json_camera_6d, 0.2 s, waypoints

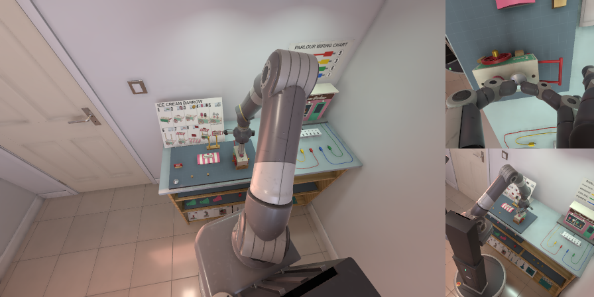R 106 -3 982, 1 60 80, 7 -80 60, 5, tips 0 -17 158, 30 110 168, 0 11 160, -30 110 168. Base. Head -21 52. Camera 882, 0 -62 -78
{"arm": {"position": [0.106, -0.003, 0.982], "rotation": [-0.998, -0.051, 0.045, 0.067, -0.801, 0.595], "gripper": 0.005, "thumb": [0.000, -0.017, 0.158], "index": [0.030, 0.110, 0.168], "middle": [0.000, 0.011, 0.160], "ring": [-0.030, 0.110, 0.168]}, "base": [0.000, 0.000, 0.000], "head": [-0.372, 0.902]}

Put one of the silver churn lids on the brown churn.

{"arm": {"position": [0.106, -0.003, 0.982], "rotation": [-0.998, -0.050, 0.044, 0.067, -0.801, 0.596], "gripper": 0.011, "thumb": [0.000, -0.021, 0.158], "index": [0.030, 0.110, 0.168], "middle": [0.000, 0.015, 0.160], "ring": [-0.030, 0.110, 0.168]}, "base": [0.000, 0.000, 0.000], "head": [-0.371, 0.902]}
